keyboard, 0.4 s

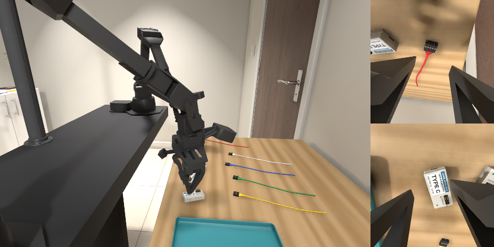R 9 290 409, 6 100 2, -26 -1 97, 37. L 59 298 803, 58 77 -25, 42 -2 91, 34. Camera 337, 0 32 95, 100 0 0

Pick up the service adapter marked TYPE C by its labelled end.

R> a1 f25 w5 l1 L> d6 f23 s7
